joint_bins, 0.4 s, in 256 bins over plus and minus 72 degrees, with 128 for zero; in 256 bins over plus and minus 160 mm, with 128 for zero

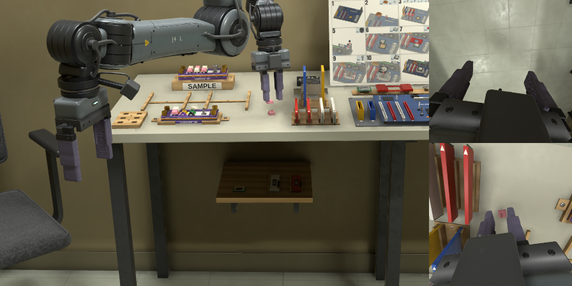R joints 22 52 -98 117 -33 -52 0, 87 -170 56, -8 12 -99, 82 57 0, 25. L joints 0 2 70 101 5 -103 -75, 166 627 169, 0 0 -100, 0 -100 0, 94. Torso joints 585. Base. Camera -470 1595 616, 36 -87 -35, -93 -37 -5

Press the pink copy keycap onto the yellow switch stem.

127 126 127 121 134 131 123 68 128 128 128 128 128 128 128 255 128 128 128 128
